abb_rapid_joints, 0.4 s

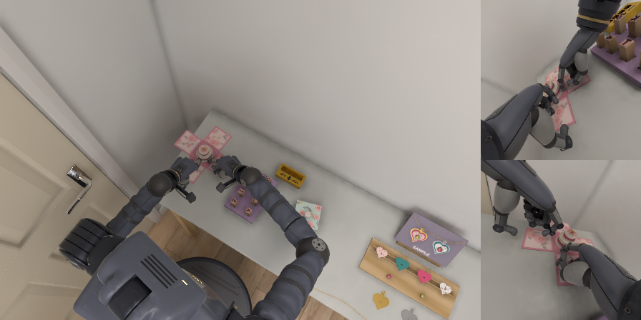R joints 59 12 -89 75 72 -35 7, 495 131 0, -18 20 -96, 53 84 8, 0, tips 33 78 95, 29 111 121, 5 40 64, -10 38 59, -22 37 54. L joints -9 18 -9 129 6 -76 17, 431 210 35, 7 0 -100, -100 3 -7, 30, tips 16 -16 107, 16 -78 108, 6 -44 74, -10 -40 66, -21 -39 60. Torso joints 769. Base. Camera 127 -157 1328, 32 18 -93, 49 -87 0
T_ROB_R: MoveAbsJ [59.0,11.7,-88.8,75.4,71.9,-35.0,7.2], vmax, fine, tool0;
T_ROB_R: g_MoveTo 0.0;
T_ROB_R: Set_thumb [33.0,78.1,94.5];
T_ROB_R: Set_index [29.1,111.0,120.7];
T_ROB_R: Set_middle [5.0,39.8,64.3];
T_ROB_R: Set_ring [-9.8,37.5,58.9];
T_ROB_R: Set_little [-22.0,37.3,54.4];
T_ROB_L: MoveAbsJ [-8.8,17.8,-9.2,128.8,5.5,-76.3,17.0], vmax, fine, tool0;
T_ROB_L: g_MoveTo 29.8;
T_ROB_L: Set_thumb [16.3,-15.9,107.2];
T_ROB_L: Set_index [16.0,-77.7,107.5];
T_ROB_L: Set_middle [6.2,-43.6,74.2];
T_ROB_L: Set_ring [-9.7,-40.3,66.1];
T_ROB_L: Set_little [-21.3,-38.9,59.6];
Set_torso [768.7];
Set_base [0.0,0.0,0.0];

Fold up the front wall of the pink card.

T_ROB_R: MoveAbsJ [60.2,9.1,-89.1,71.8,74.7,-39.4,5.9], vmax, fine, tool0;
T_ROB_R: Set_thumb [33.0,78.8,95.0];
T_ROB_R: Set_index [28.0,107.7,122.8];
T_ROB_R: Set_middle [5.0,39.8,64.2];
T_ROB_R: Set_ring [-9.5,37.9,58.4];
T_ROB_R: Set_little [-21.7,37.3,54.7];
T_ROB_L: MoveAbsJ [-9.4,17.8,-9.3,127.2,5.4,-74.3,16.9], vmax, fine, tool0;
T_ROB_L: g_MoveTo 29.9;
T_ROB_L: Set_thumb [16.3,-15.7,107.2];
T_ROB_L: Set_index [15.8,-77.0,107.9];
T_ROB_L: Set_middle [5.9,-43.6,74.7];
T_ROB_L: Set_little [-21.1,-38.9,60.2];
